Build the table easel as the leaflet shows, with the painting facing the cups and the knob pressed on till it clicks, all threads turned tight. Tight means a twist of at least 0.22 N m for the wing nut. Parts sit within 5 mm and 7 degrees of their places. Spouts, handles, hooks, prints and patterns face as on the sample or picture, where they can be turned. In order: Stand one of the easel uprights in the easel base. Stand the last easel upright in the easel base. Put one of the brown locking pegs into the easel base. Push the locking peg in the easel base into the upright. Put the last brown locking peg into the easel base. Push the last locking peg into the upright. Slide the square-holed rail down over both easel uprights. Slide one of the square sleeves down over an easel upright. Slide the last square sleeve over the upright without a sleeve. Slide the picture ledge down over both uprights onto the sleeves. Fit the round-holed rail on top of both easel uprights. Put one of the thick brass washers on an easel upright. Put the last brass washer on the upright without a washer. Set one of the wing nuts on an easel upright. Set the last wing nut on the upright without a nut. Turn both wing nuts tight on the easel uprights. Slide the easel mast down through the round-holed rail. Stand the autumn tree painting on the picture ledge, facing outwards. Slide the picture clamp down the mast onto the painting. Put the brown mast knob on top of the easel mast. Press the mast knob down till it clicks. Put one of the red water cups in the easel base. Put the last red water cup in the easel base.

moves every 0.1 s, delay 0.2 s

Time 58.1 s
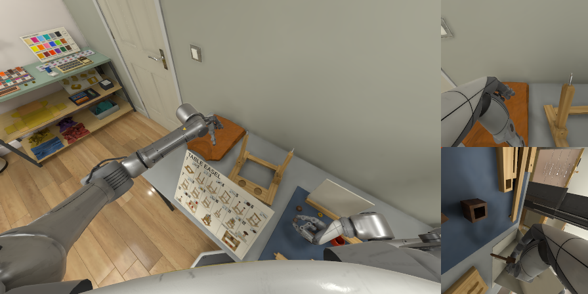C552 R572676298434540564448536423003t516538634i518564635m507548568r489547560e650570260 L496652391538591485480492402104t509510633i525388635m506387635r489387631e416609304

R454506541514493491500
R454506541515493491500
R454505542515494491500
R454505542515495490500
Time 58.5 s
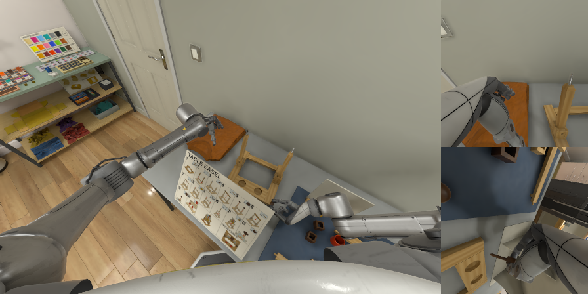C552 R555678313431536563460554426002t516538634i518564635m507548568r489547560e645579269 L496652391538591485480492402104t509510633i525388635m506387635r489387631e416609304

R455505542516496489500
R455506542517497488500
R455507542518498486500e461522540
R457509542518499484500
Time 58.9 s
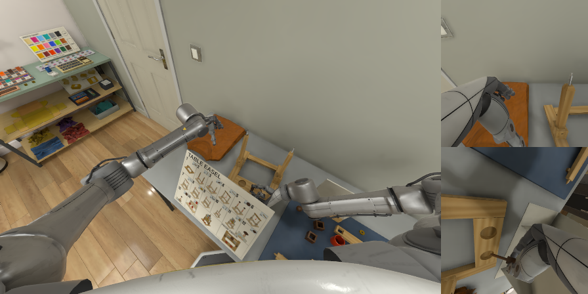C552 R533681334431530565477577440002t516538634i518564635m507548568r489547560e630591289 L496652391538591485480492402104t509510633i525388635m506387635r489387631e416609304

R467511540518501481500
R478511537518503480500
R493508527514504483500
R504505516508504488500
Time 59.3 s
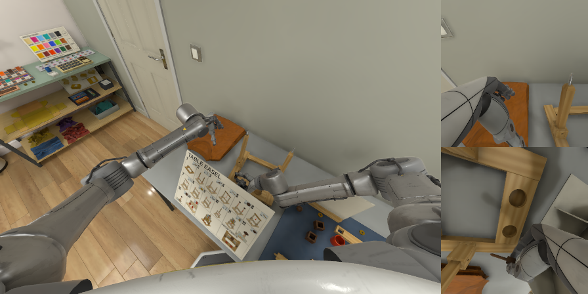C552 R518685353437527572498593463002t516538634i518564635m507548568r489547560e613599304 L497652391538591485480492402104t509510633i525388635m506387635r489387631e417609303

R507502507
R503500501501501498500
hold
hold
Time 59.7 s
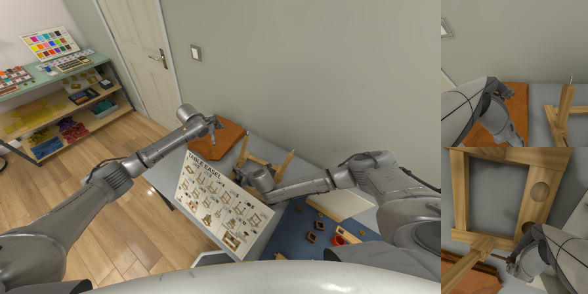C552 R519687359443528578511596473002t516538634i518564635m507548568r489547560e609600307 L497652391538591485480492402104t509510633i525388635m506387635r489387631e417609303

hold
hold
R501500501498500501500
R502500504497501502500
R503500506
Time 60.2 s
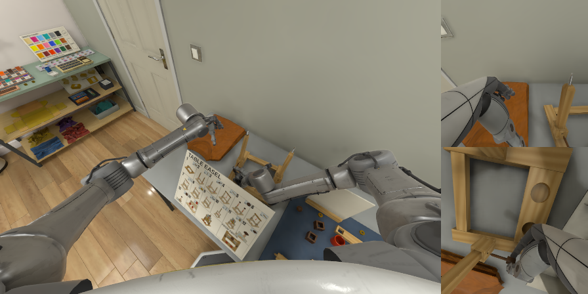C552 R519688359444528578511596473002t516538634i518564635m507548568r489547560e609600307 L497652391538591485480492402104t509510633i525388635m506387635r489387631e417609303

R503500506499500500500
R504500506
R504500507
R504501507
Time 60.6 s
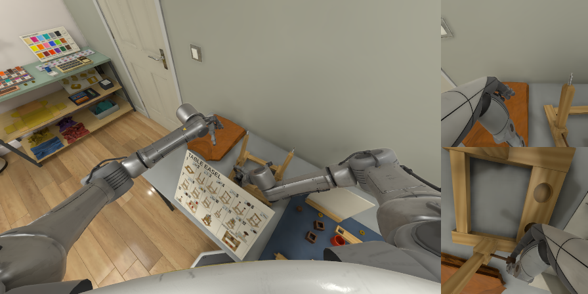C552 R520688362444530577509595470003t516538634i518564635m507548568r489547560e609598308 L497652391538591485480492402104t509510633i525388635m506387635r489387631e417609304

R504501506
R503500504
Rt504516495
hold
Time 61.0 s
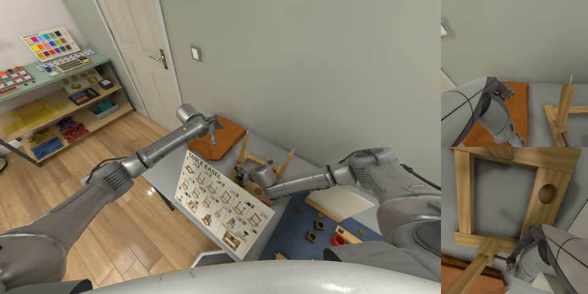C552 R521689364444530577509595470003t516537634i518564635m507548568r489547560e610598308 L497652391538591485480492402104t509510633i525388635m506387635r489387631e417609304

hold
Rt502508498i501493498
Rt500500499i500499500
R501497496t500499500i500501500
R501494491
R500493487t500499500i500501500
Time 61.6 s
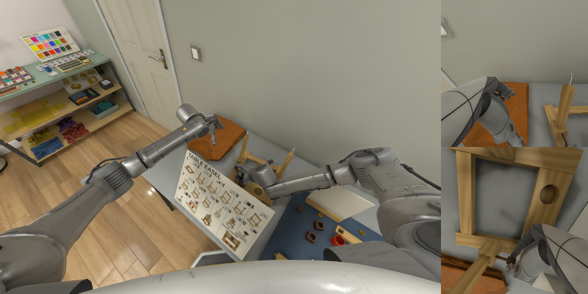C552 R522689364444530577509595470004t516536634i518565635m507548568r489547560e609598308 L497652391538591485480492402104t509510633i525388635m506387635r489387631e417609304

R500493487
R499495491t500496500i500504500
Rt499495500i499505500m500498504r500498505
Rm500497505
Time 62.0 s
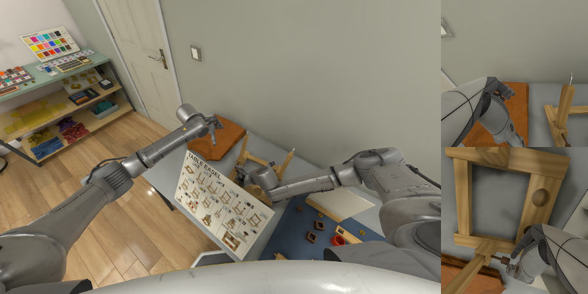C552 R522686360444530577509595470007t516534634i518567635m507548568r489547560e612597307 L497652391538591485480492402104t509510633i525388635m506387635r489387631e416609304

Rm500499509r500499506
R499499498501499500500t499498500i499502500r500499506
R496496496503496500500t499495500i499505500
R492493493505492501500t499492500i500508500m499500502r500499503
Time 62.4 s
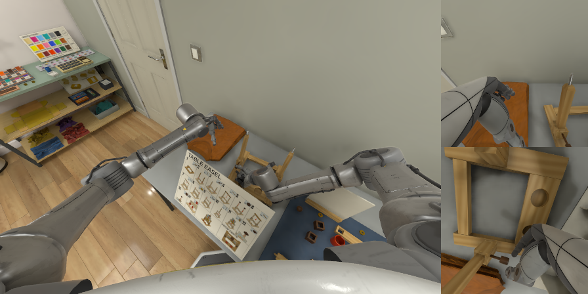C552 R522686359443529577509595471013t515530634i517571635m507546577r489545568e612597306 L497652391538591485480492402104t509510633i525388635m506387635r489387631e417609303

R487489487508486503500t498490500i500510500m499500502r500499502
R483487480511480504500t498489500i500511500m500500502
R483487474514476505500t498489500i500511500
R487488472516474505500t498489500i500511500
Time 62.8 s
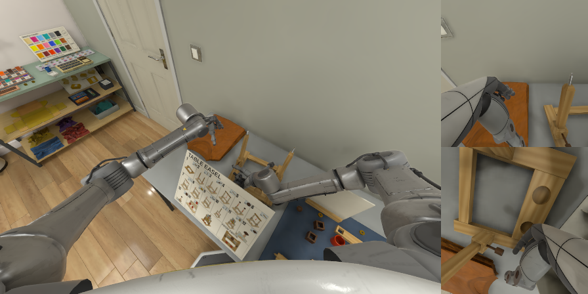C552 R517683355432521570511597480026t514521634i516581635m506546579r489543571e614598305 L497652391538591485480492402104t509510633i525388635m506387635r489387631e417609303

R496491474518475503500t498489500i500511500
R504493479520476500500t498489500i500511500
R513495488523479497500t498489500i500511500
R520498497525482493500t498489500i500511500
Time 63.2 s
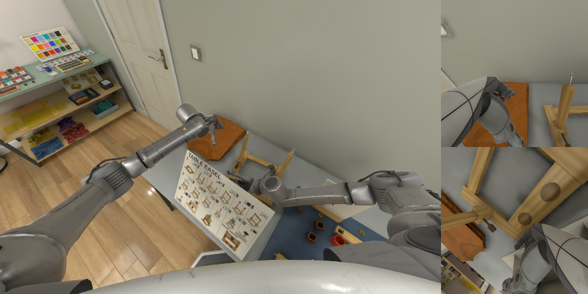C552 R513677343409503541508599511050t511505634i516597636m507547580r489543571e621606288 L497652391538591485480492402104t509510633i525388635m506387635r489387631e416609304

R526501506525486489500i500507500
R528502514525490487500
R528503521525493485500
R527503525524495484500
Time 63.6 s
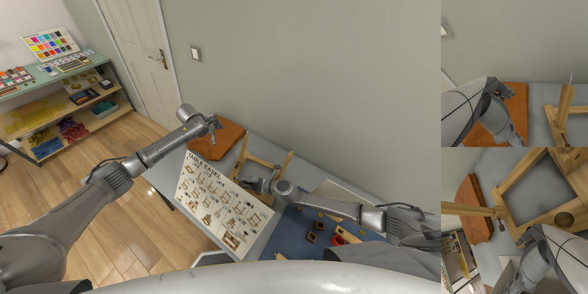C552 R521677344403505522514589543066t509495634i516608635m507547580r489543571e623613272 L496652391538591485480492402104t509510633i525388635m506387635r489387631e416609304

R525503529524496483500
R522503531524498482500
R516504534523499481500
R508505534522498480500
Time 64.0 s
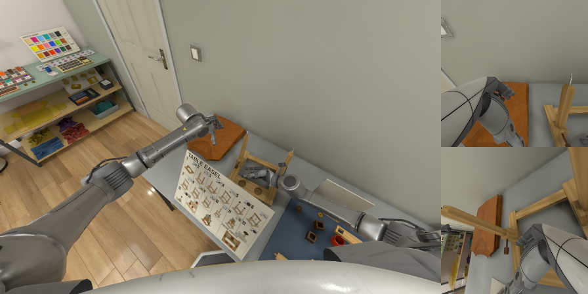C552 R533680355404522519528563573067t509494634i516608636m507547580r489543571e620620262 L496652391538591485480492402104t509510633i525388635m506387635r489387631e416609304

R494509531519497482500
R482512525515497486500
R476513516508499491500
R475511508503500496500
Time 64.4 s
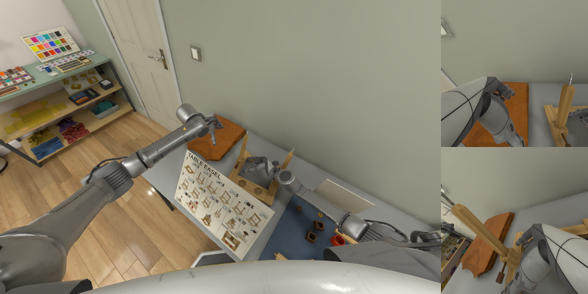C552 R535684369411540524537530588067t509494634i516608636m507547580r489543571e611627263 L496652391538591485480492402104t509510633i525388635m506387635r489387631e416609304

R480508505
R484507503
R490503502
hold
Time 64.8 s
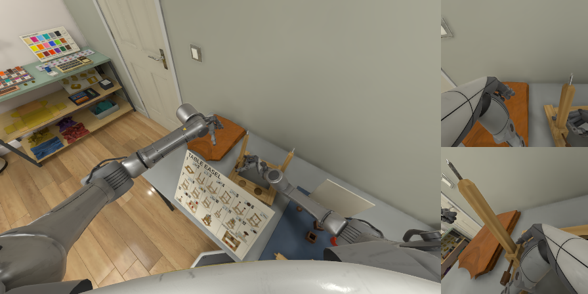C552 R526690373414544525538524590067t509494634i516608636m507547580r489543571e599633266 L497652391538591485480492402104t509510633i525388635m506387635r489387631e417609304

R499499499
hold
hold
Ri500499500
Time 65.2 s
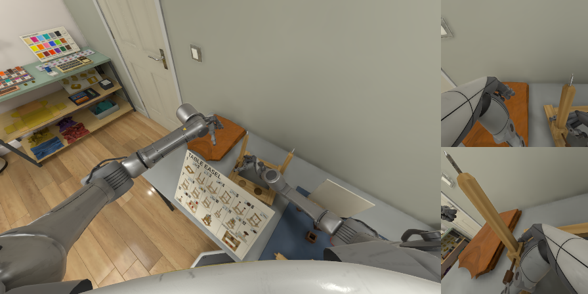C552 R525690373414544525538524589067t509494634i516608636m507547580r489543571e598633267 L497652391538591485480492402104t509510633i525388635m506387635r489387631e417609304

Rt501504500i500495500
hold
Ri500496500
Rt501503500i500496500
Rt501503500i500496500
Rt501504500i500496500
Rt500499500i500501500
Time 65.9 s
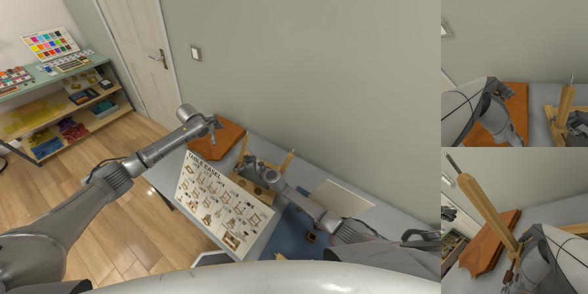C552 R525690373414544525538524589057t510500634i516600636m507547580r489543571e598633267 L497652391538591485480492402104t509510633i525388635m506387635r489387631e417609304

Rt500506501i500494501m500500499r500500499
Rt500515501i500485501m500500497r500500497
Rt501526500i501475500m500500496
Rt501527499i502474499r500500497
Rt500522498i502474498m500500497r500500497
Rt499518497i502474496m500500497r500500497
Rt499521496i502473495m500500497r500500497
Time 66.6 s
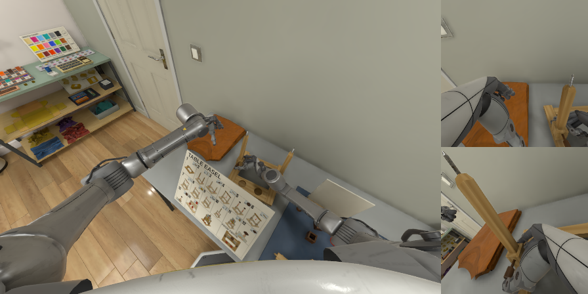C552 R525690373414544525538524589039t512514635i517591637m507547576r489543568e598634267 L497652391538591485480492402104t509510633i525388635m506387635r489387631e417609303

Rt500524495i502472494m500500497r500501497
Rt500525495i503473494m500500497r500501497
Rt500525495m500500497r500501497
Rt500524495m500501497
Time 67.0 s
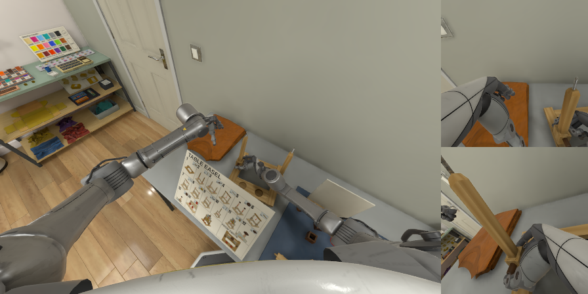C552 R525690373414544525538524589032t513517634i516584635m507547572r489544564e598634267 L497652391538591485480492402104t509510633i525388635m506387635r489387631e417609303

R500498500t499524495r500501498
Rt499524495m500501498
R501498501t499525495m500501499r500502499
R501498501t499525495
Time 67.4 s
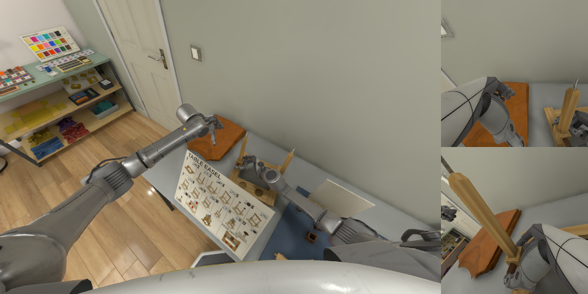C552 R525690373414544525538524589032t513517634i517584636m507548569r489545561e597634266 L497652391538591485480492402104t509510633i525388635m506387635r489387631e417609303

R501498501t499525495
R502497502t498525495
R502498502t498525495
R502498502t498525494
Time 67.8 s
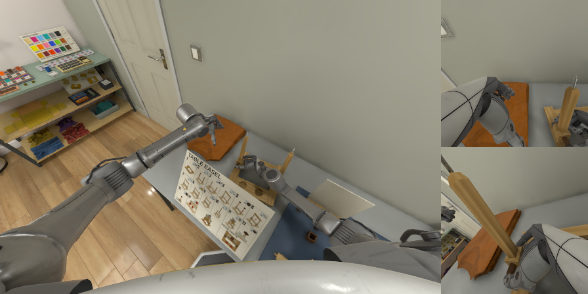C552 R525691374414544525538524589033t513517634i517584636m507549568r489547560e596634266 L497652391538591485480492402104t509510633i525388635m506387635r489387631e417609303

R502498501t498525494
R502497502t498525494
R501498501t498525495
Rt497526495
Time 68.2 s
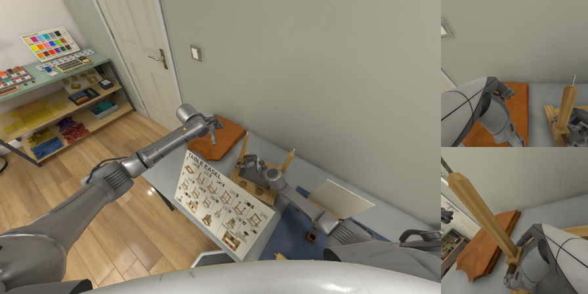C552 R526691375414544525538524589033t513517634i517583635m507549568r489547560e595635266 L497652391538591485480492402104t509510633i525388635m506387635r489387631e417609303

Rt497526495
Rt497526494
Rt497526494
Rt497526494
Rt497526495
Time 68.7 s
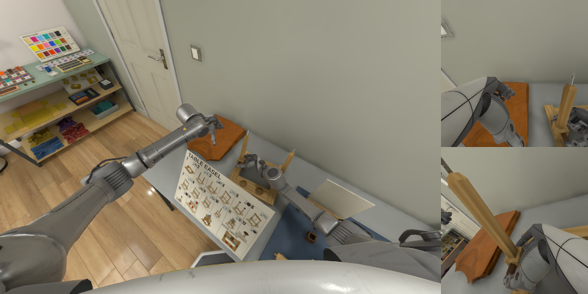C552 R527691376414544525538524589033t513517634i517583635m507549568r489547560e595635266 L497652391538591485480492402104t509510633i525388635m506387635r489387631e417609303

Rt497525495
Rt496525495
Rt496526494
R500497499t496526494
R500496499t496526494
Rt496525495
Rt496525495
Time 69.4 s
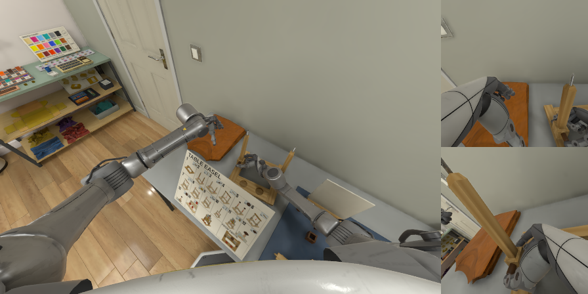C552 R527691376414544525538524589033t513517634i517583635m507549568r489547560e595635266 L497652391538591485480492402104t509510633i525388635m506387635r489387631e417609303

Rt496525494
Rt495525494
Rt497513498i501487498
Rt500500501i500500501
Rt500499500i500501500
hold
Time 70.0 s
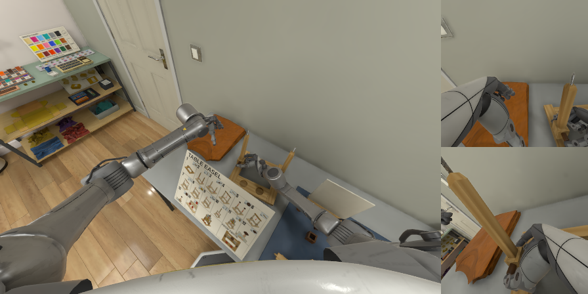C552 R527690376414544525538524589033t513516634i517583635m507549568r489547560e595635266 L497652391538591485480492402104t509510633i525388635m506387635r489387631e417609303

R504496497t500500499i500500499
R512492495t500499500i500501500
R518490493t499496500i500504500m500500501
R521489493t499492500i500509500m500499506r500498505
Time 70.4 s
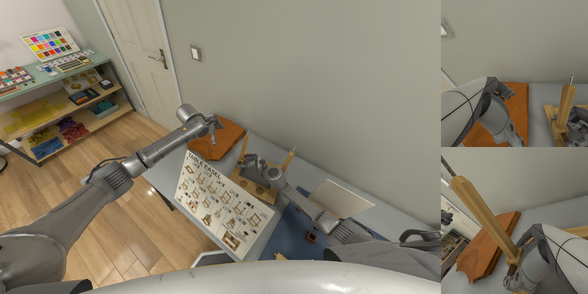C552 R527690376414544525538524589037t513515634i517586636m507549568r489547560e596635266 L497652391538591485480492402104t509510633i525388635m506387635r489387631e417609304

R516491494m500498508r500497507
R507494497t499496500i499505500m500498508r500497507
Ri499501500m500500506r500499506
hold
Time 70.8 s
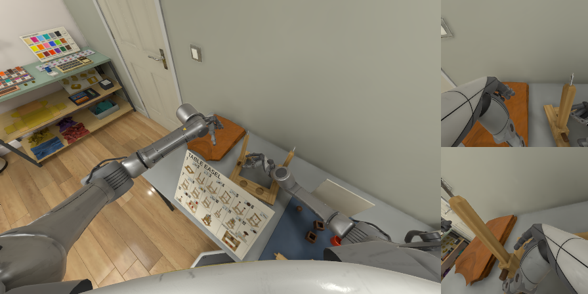C552 R535686374414544525538524589047t512508634i517594636m507547573r489545565e603631264 L497652391538591485480492402104t509510633i525388635m506387635r489387631e416609304

Rt500501500m500501502
Rm500500501r500500501
Rr500500501
R499499499m500500501
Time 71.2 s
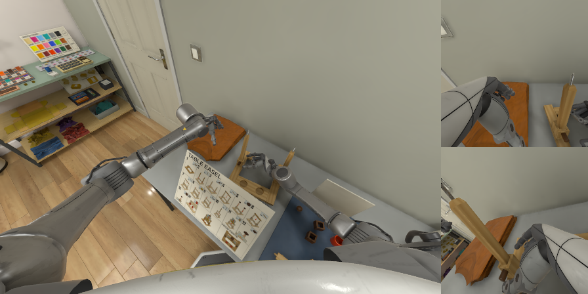C552 R536686373414544525538524589048t511507634i516595636m507547579r489543571e604631264 L497652391538591485480492402104t509510633i525388635m506387635r489387631e417609304

R499500499
hold
hold
hold
Rt500499500i500501500m500500501
